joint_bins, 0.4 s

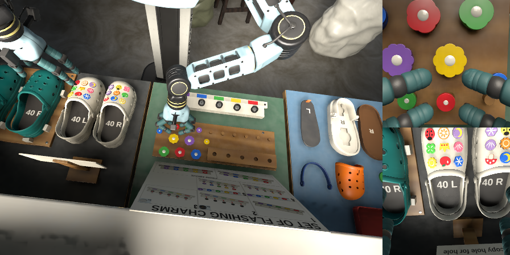R joints 106 51 -92 103 -78 98 142, 465 -211 240, 0 0 -100, 0 100 0, 112, tips 19 -66 131, 19 66 131, -19 66 131, -19 -66 131. L joints 81 41 -102 108 -122 70 -13, 500 139 31, 34 2 -94, 5 -100 -1, 23, tips 19 20 109, 19 -19 109, -19 -19 109, -19 19 109. Torso joints 636. Base. Camera 735 189 710, -36 0 -93, -15 99 6

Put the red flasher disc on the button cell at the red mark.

128 128 128 128 128 128 128 255 128 128 128 128 128 128 128 128 128 128 128 128 124 126 126 124 124 124 129 53 128 128 128 128 128 128 128 128 128 128 128 128 128 128 128 128
